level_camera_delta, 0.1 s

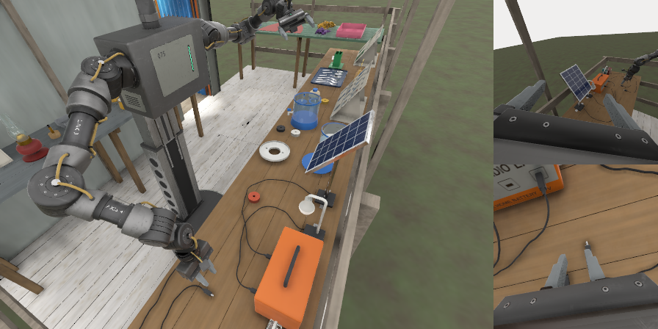R -158 781 306, 31 94 -17, -48 0 -88, 34. L 214 265 1121, 21 19 -96, -94 32 -14, 110. Camera 1635, -3 68 73, 100 4 0

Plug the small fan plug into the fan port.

R475511488500501499500 L500500500
